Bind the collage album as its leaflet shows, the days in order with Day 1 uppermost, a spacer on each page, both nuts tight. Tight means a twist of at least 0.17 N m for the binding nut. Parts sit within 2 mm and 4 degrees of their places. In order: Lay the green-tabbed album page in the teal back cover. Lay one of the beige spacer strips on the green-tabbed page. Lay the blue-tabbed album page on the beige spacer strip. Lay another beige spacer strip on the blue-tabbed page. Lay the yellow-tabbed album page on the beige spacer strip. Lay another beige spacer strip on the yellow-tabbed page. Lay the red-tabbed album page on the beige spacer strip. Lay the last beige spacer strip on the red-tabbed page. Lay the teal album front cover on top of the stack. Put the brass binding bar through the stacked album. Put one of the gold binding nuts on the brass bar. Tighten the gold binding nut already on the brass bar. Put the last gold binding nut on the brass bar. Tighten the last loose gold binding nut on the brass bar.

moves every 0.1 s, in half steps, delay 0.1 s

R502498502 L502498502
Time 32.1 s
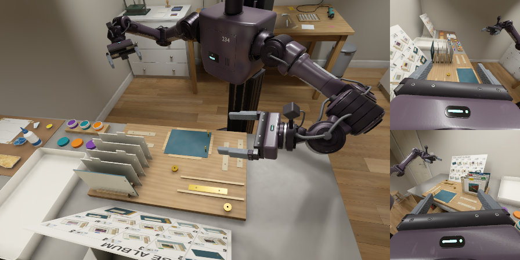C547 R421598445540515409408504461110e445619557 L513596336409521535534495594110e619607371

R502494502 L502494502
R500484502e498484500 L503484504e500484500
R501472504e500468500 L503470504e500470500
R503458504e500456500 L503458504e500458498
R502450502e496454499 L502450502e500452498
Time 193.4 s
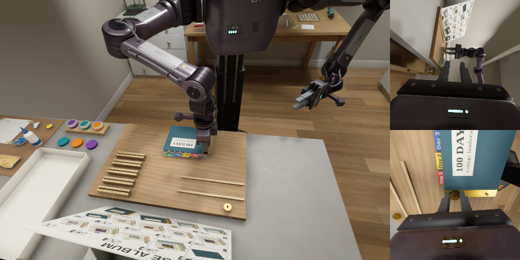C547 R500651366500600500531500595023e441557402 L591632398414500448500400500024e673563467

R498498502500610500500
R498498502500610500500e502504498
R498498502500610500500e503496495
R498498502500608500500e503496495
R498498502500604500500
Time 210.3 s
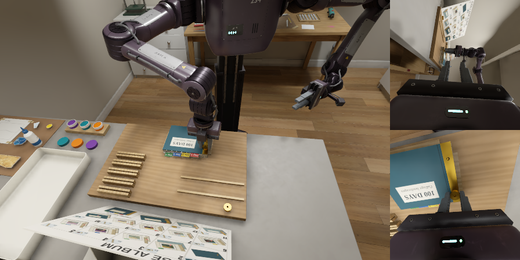C547 R500651366500600500596500473031e441559402 L591632398414500448500400500024e673563467

R498500502
hold
hold
R496498503500496500500
R498494502500488500500
R498490502500478500500e502484500
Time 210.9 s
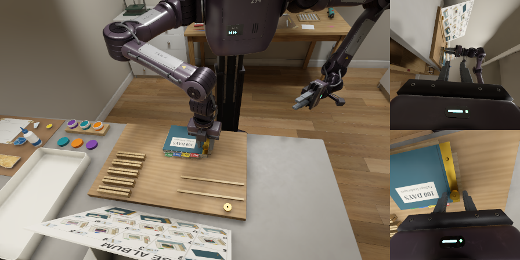C547 R500651366500600500597500474037e441559402 L591632398414500448500400500024e673563467

R498484502500464500500
R498480502500446500500
R498476502500432500500e506460497
R498468502500440500500e512440496
R498458502500464500500e506448501
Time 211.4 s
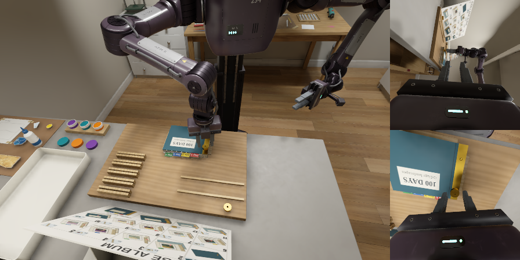C547 R500646366500600500598500520037e442549402 L591632398414500448500400500024e673563467

R498464502500484500500e499472504
R498480502500494500500e498488502
R498492502500498500500
hold
hold
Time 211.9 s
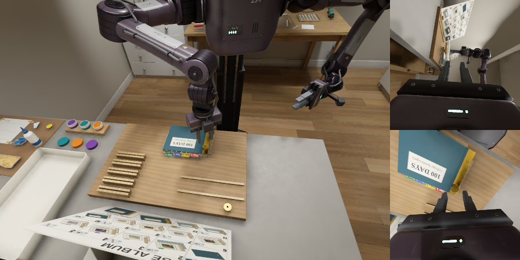C547 R500640366500600500595500532037e441545402 L591632398414500448500400500024e673563467

hold
R498498502 B500501500
B502509500
B505522500
B507534499
B507539499
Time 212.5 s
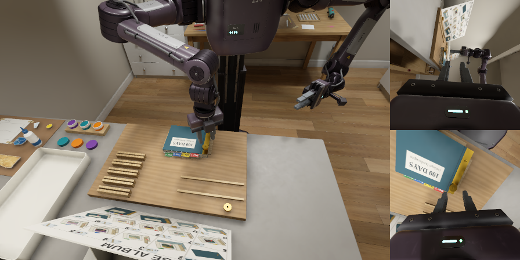C547 R504640365500600500595500532037e450545401 L595631397414500448499400500024e681563465

B507536500
B505524500
R488500504500500498500
hold
hold
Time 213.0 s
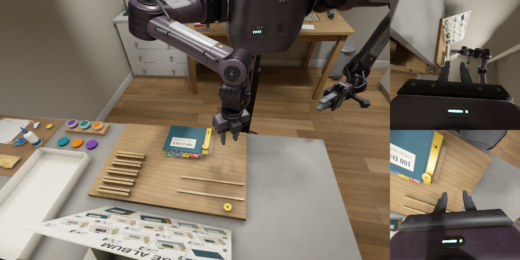C547 R520639362499600500595500532037e460545400 L611632395414500449500400500024e692563463

hold
hold
hold
hold
hold
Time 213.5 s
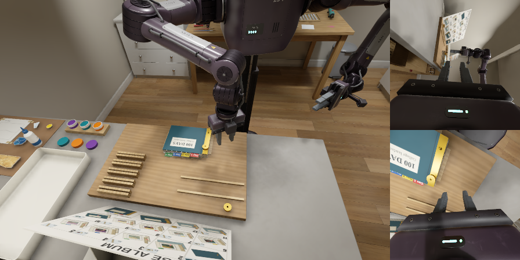C547 R519639362500600500595500532037e460545399 L610632395414500448500400500024e692563463

hold
hold
R499500492500494500500
R499502480500486500500
R496506460500476500500
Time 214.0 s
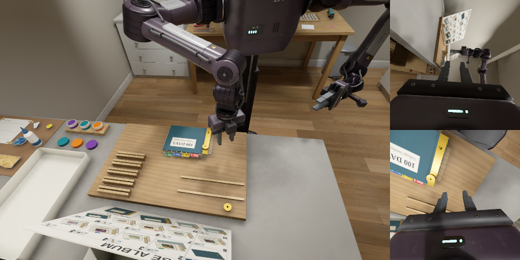C547 R519640361500600500594500535037e461545399 L609632395414500449500400500024e692563463

R494510440500466500500
R491514420500454500500
R489516405498444500500e556498468
R490516398498440498500e572500464
R490516398498440498500e580506465
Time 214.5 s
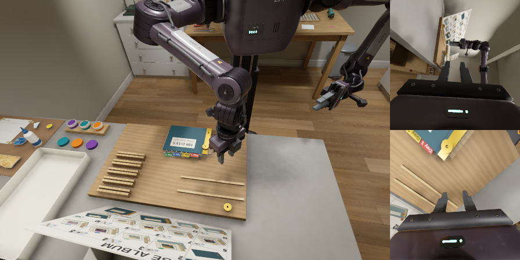C547 R517644340500600501572500570037e474545391 L609632395414500448500400500024e692563463

R488516401498440500500
R489514405498442500500
R490516417498450500500
R491522433498460500500
R496522454498472498500e588572494
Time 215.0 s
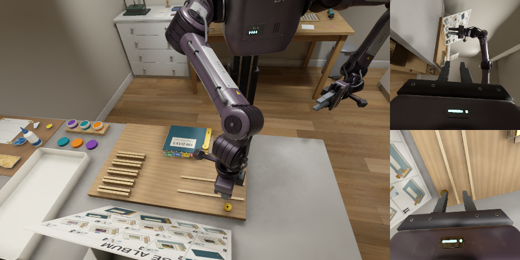C547 R515649314500600501528499596037e500554384 L609632395414500448500400500024e692563463

R499522478498484498500e559560500
R497518494498494500500
R496512503
R497504505
hold
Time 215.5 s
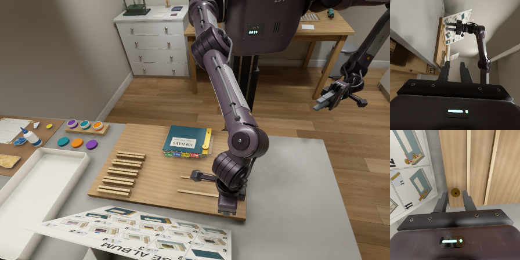C547 R514653309500600500517500598037e508562384 L609632395414500448500400500024e692563463

hold
hold
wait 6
R497498508
hold
hold
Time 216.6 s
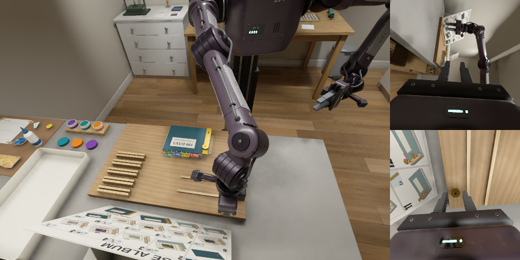C547 R515654309500600500518500598037e507562384 L609632395414500449500400500024e692563463

hold
R499506506
R501514508
R501518508
R499516506
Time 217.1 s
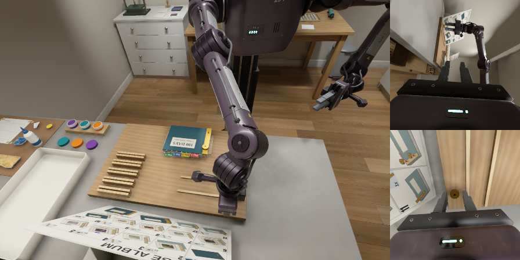C547 R515656310500600500518500598037e508564384 L609632395414500449500400500024e692563463

R497512506
R497508506
hold
hold
hold
R499498504500500500463
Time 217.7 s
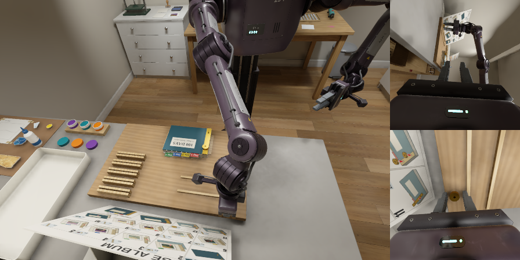C547 R515659310500600500518500598037e509566385 L609632395414500449500400500024e692563463

hold
hold
hold
hold
hold
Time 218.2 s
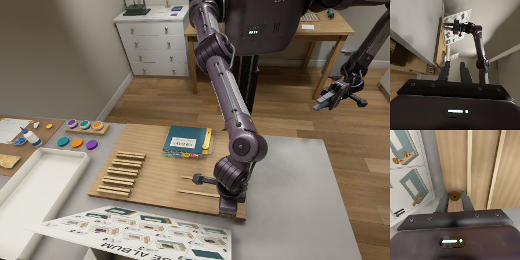C547 R515659309500600500518500598024e510566385 L609632395414500449500400500024e692563463

R497498506
hold
R497488506
R495470509500498500500
R491466521500484500500
R484474545500460500500e421456499
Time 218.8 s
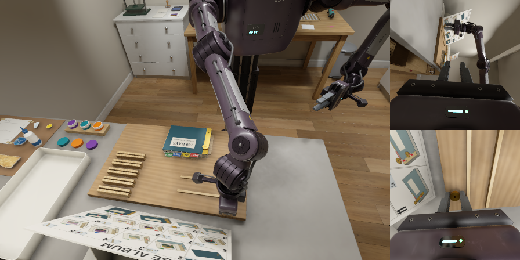C547 R515655310500600500515500599024e504560384 L609632395414500449500400500024e692563463

R480480557500444500500e404466507
R475480568502428498500e399472516
R473482582502410500500e395470527
R470480591500398500500
R471482595500396500500
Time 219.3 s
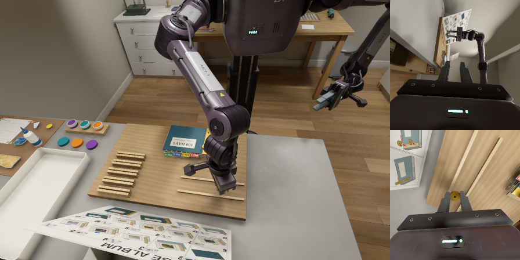C547 R508650327500600499450500587024e474550391 L609632395414500449500400500024e692563463

R470486593502396500500
R470488591502394500500
R470490587502394500500e442484544
R471494585502396500500e444496546
R471496583502396500500e446504548
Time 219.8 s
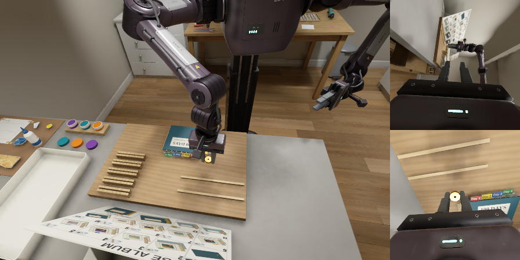C547 R500646351500600499400500505024e455543404 L609632395414500449500400500024e692563463

R473498580502396500500
R474498576500398500500e453510551
R474500574500400500500
R477502568502408500500
R482502559502420500500e471514540
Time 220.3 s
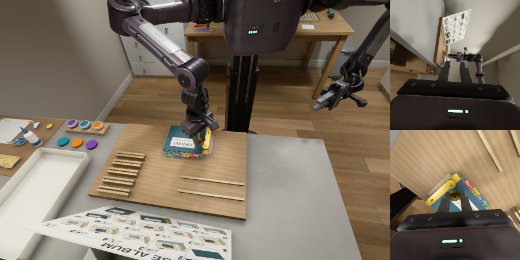C547 R493646372500600499439500420024e442545418 L609632395414500449500400500024e692563463

R484502547500434500500e477520536
R487500538500448500500
R490500530500462500500
R494500517500478500500
R497500508500488500500
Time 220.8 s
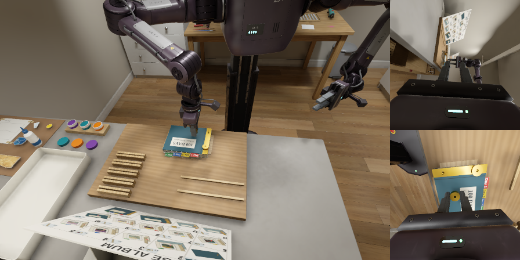C547 R490647383500600500486500401024e437549426 L609632395414500449500400500024e692563463

R499498504
R499498504
R501498504500500500500
hold
hold
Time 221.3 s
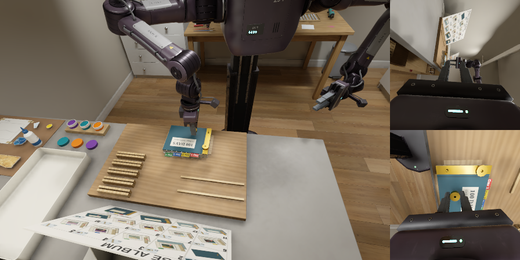C547 R490646383500600500490500401024e437549427 L609632395414500449500400500024e692563463

hold
hold
hold
hold
hold
R498500500
R500500498
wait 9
R508498503
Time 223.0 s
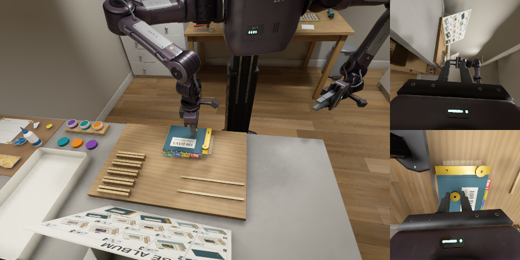C547 R490647383500600500490500401024e437549426 L609632395414500449500400500024e692563463

R519500503
R531500508
R544500510
R548500510
R544500510
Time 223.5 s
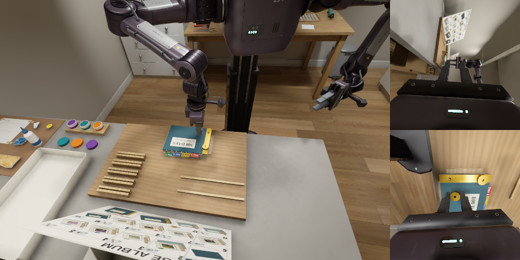C547 R498647384500600500490500401024e441548419 L609632395414500449500400500024e692563463

R531500508
R519500505
R506504503
R500508502
R498508502
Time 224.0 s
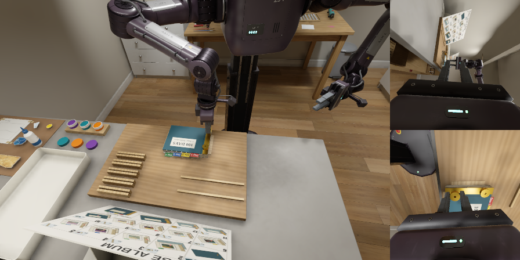C547 R504648385500600500490500401024e444548415 L609632395414500449500400500024e692563463

R498506502
R498508500
R498510502
R500510502
R500510502
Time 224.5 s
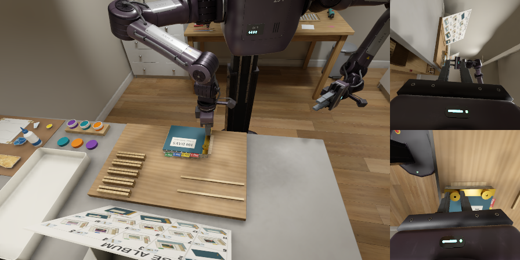C547 R504650385500600500490500401024e444549414 L609632395414500449500400500024e692563463

hold
hold
hold
R498504502500518500500e503494495
R498504502500542500500
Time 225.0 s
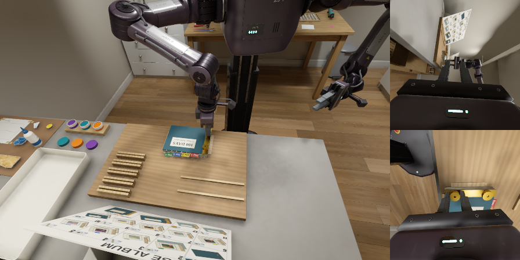C547 R504651385500600500485500401024e445548414 L609632395414500449500400500024e692563463

R498504502500572500500
R498504502500596500500
R498504502500608500500
R500504502500610500500
R500502502500610500500e502508498
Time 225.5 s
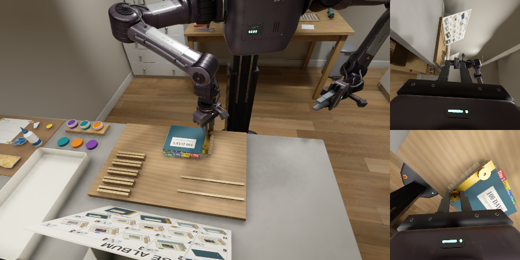C547 R504651385500600500415500447024e444551415 L609632395414500449500400500024e692563463

R500502502500610500500
R501502504500610500500
R501502504500610500500e502506498
R500502502502610500500
R502502502502610500500
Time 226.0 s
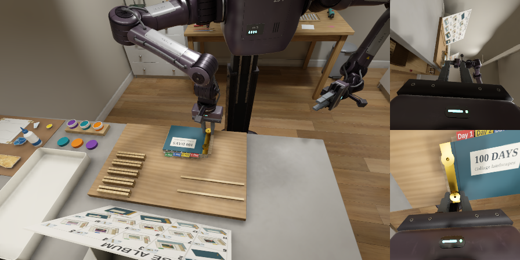C547 R504651385500600500411500546024e443553416 L609632395414500449500400500024e692563463

R502502502500610500500
R502502502500608502500e503506495
R502502502500610502500
R502502502500610500500
R502502502500610500500e502506498 Le498502500
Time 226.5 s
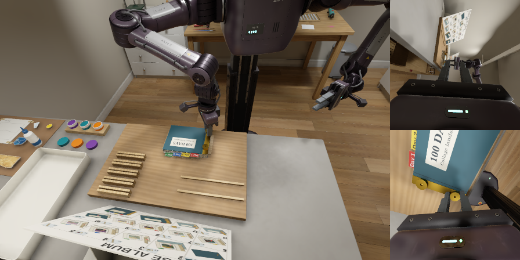C547 R504651385500600500493500600024e443556416 L609632395414500449500400500024e692563463

R502502502500610500500
R502502500500610500500
R502502500500610498500
R502502500500610498500e500504500
R502502500500610500500
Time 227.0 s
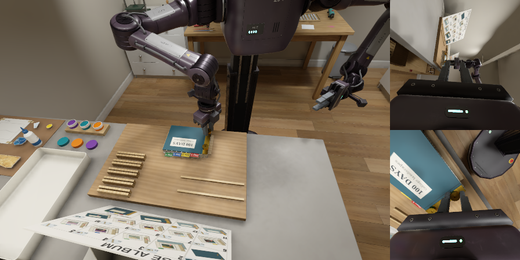C547 R504651385500600500582500557024e443557416 L609632395414500449500400500024e692563463

R502502500500610500500
R500502500500602500500
R500502500500570500500
R500502500498534500500
R500502500498512500500
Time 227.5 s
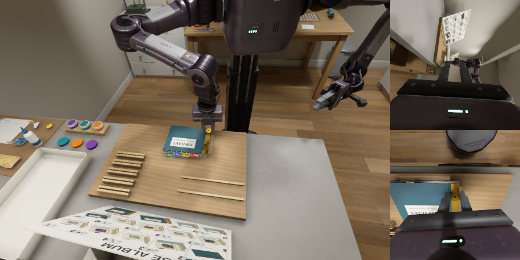C547 R504651385500600500599500487024e442559417 L609632395414500449500400500024e692563463

hold
hold
R498500502500500500500
hold
hold
hold
R498498502
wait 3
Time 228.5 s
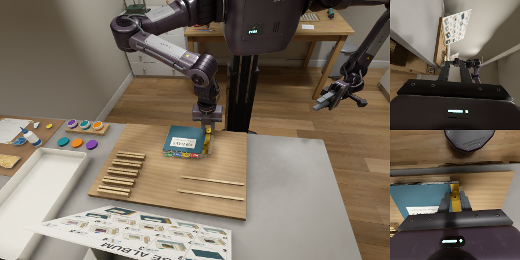C547 R504651385500600500599500486024e442559417 L609632395414500449500400500024e692563463

R500500502500520500510
R500502500500528500508
R502502500500478500500
R500502500500418500500
R500502500500390500500e503490494
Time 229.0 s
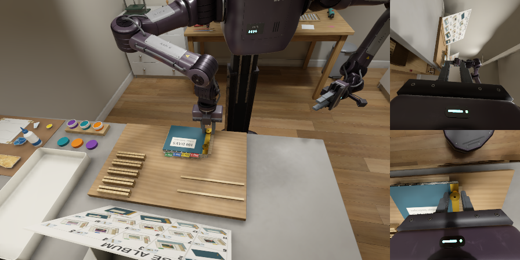C547 R504651385500600500600500504032e442560417 L609632395414500449500400500024e692563463

R500500502500384500500
R500498502500384500500
R498498502500384498500
R498498502500384498500e500488498
R498498502500384500500
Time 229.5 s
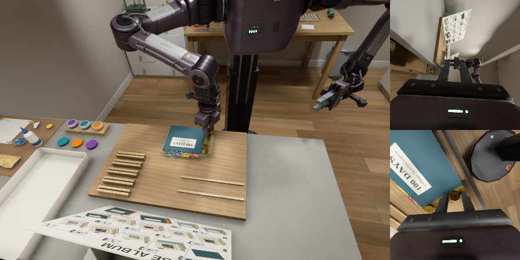C547 R504651385500600500541500591032e443557416 L609632395414500449500400500024e692563463

R500498502500384500500
R498500502500384500500
R498500502500384498500
R498498502500384498500e502490498
R498498502498386500500
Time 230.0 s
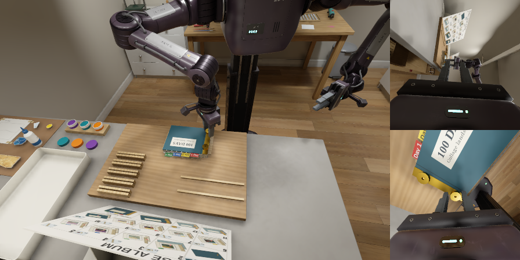C547 R504651385500600501437500578032e443555416 L609632395414500449500400500024e692563463

R500498502498386500500
R500500502500384500500e505490493
R498500502500384500500
R498498500500384498500
R500498502500384498500e505488495
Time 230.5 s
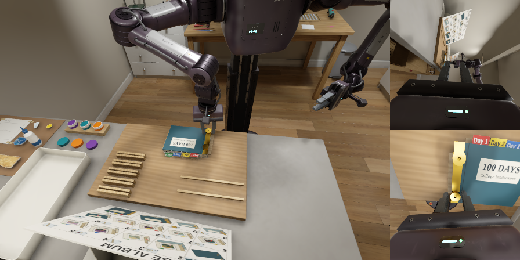C547 R504651385500600500402500480032e443553415 L609632395414500449500400500024e692563463

R498498502500386500500
R498498502500384500500
R498500502500384500500
R500500502500384500500e505486493
R500498502500386500500
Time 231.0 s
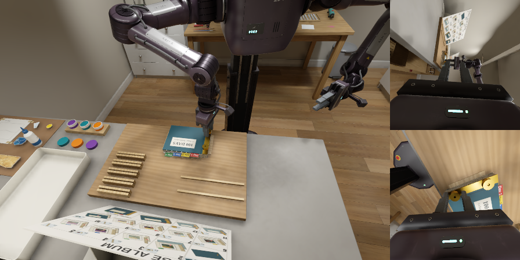C547 R504651385500600500474500403032e444550414 L609632395414500449500400500024e692563463

R500498502500386498500
R498500502500384500500
R498500502500390500500e507488493
R498498502500424500500
R498498500500460500500
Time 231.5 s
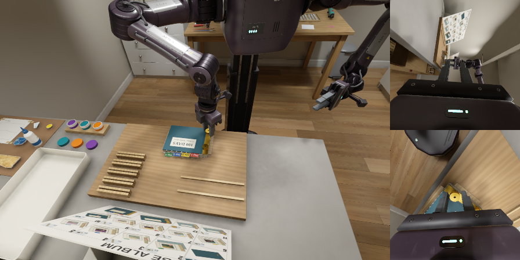C547 R504651385500600500565500424032e445547414 L609632395414500449500400500024e692563463

R498500502500478500500
R498500502500482500500
R498498502500480500500
R500498502500480500500
R500500502500480500500
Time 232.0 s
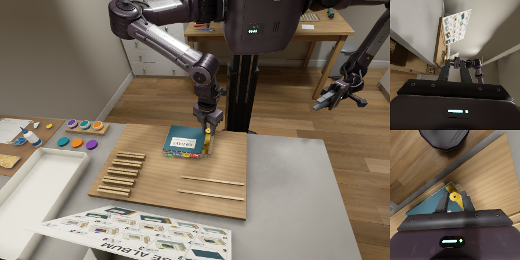C547 R504651385500600500579500439032e445547413 L609632395414500449500400500024e692563463

R500500502500480500500e509484493
R506500503500480498500e533440477
R502498502500482500500e550408471
R496496501500488502500e542432480
hold
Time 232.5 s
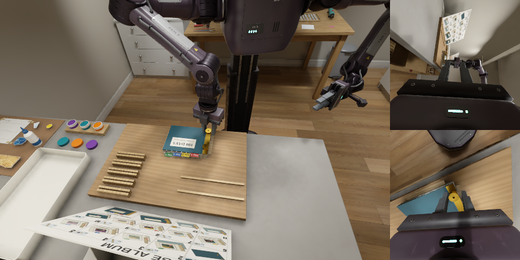C547 R505651385499600500588501453032e453533409 L609632395414500449500400500024e692563463

R498498502500498500500
hold
hold
R498500502500500500468
R498500502500502500500
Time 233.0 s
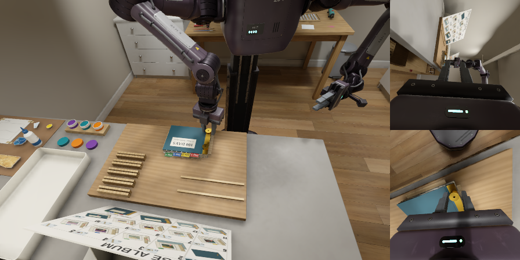C547 R504651385499600500589501454032e454533409 L609632395414500449500400500024e692563463

R498500502500504500500
R498500502500508500500e492514501
R502498500500522498500e483526506
R504498499500556498500e471552512
R504500501498590500500e462574517
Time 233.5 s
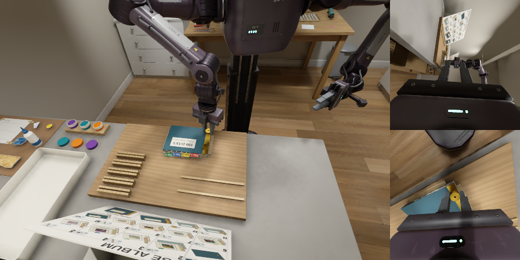C547 R504651385499600501576501435022e450539411 L609632395414500449500400500024e692563463

R502498502498608500500e468570519
R502498502498612498500
R502498500498612500500
R502498500498610500500
R502498502498610500500
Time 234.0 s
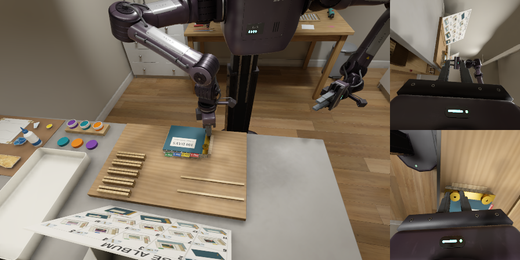C547 R504651385499600501483501401022e445550414 L609632395414500449500400500024e692563463

R502498502498610500500e500510500
R502498502498610500500
R502498502498610500500
R502498502498612500500e500502500
R502498502498610502500e505496493
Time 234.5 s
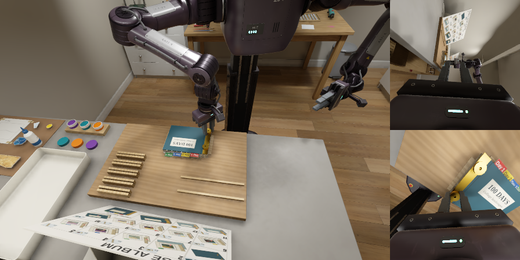C547 R504651385500600501406500465022e444552415 L609632395414500449500400500024e692563463

R502498502498610502500
R502498502498610500500e502502498
R502498502498610500500
R502498502500610500500
R504498501500610500500
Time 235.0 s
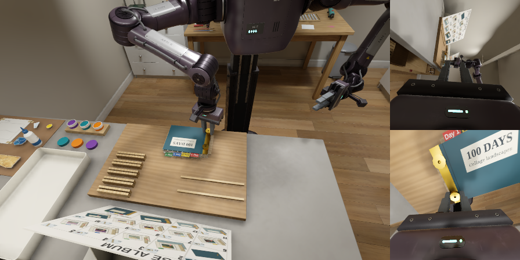C547 R504651385500600500423500563022e443554415 L609632395414500449500400500024e692563463

R504498501500610500500
R504498501500610500500e503504495 Le500502500
R504498501500612500500
R504498501500612500500
R504498501500610500500
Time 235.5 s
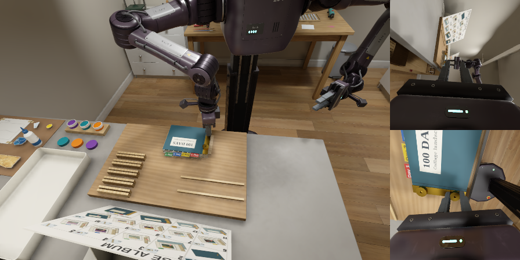C547 R504651385499600500516500599022e443556416 L609632395414500449500400500024e692563463

R504498501500610498500e500502498
R504498501500610498500
R504498501500610500500
R504498501500610500500
R504498499500610498500e500506500
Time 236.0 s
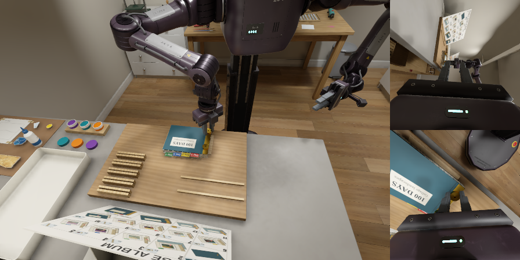C547 R504651385499600500593501535022e443558416 L609632395414500449500400500024e692563463

R502498500500604498500
R504498499500570500500
R504498499500532500500
hold
R502498500500502498500
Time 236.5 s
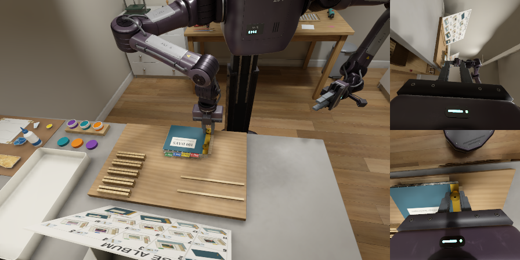C547 R504651385499600500598501482022e443559416 L609632395414500449500400500024e692563463

hold
R502498500500500500500
hold
R504498499500502500510
R502498500500518500500
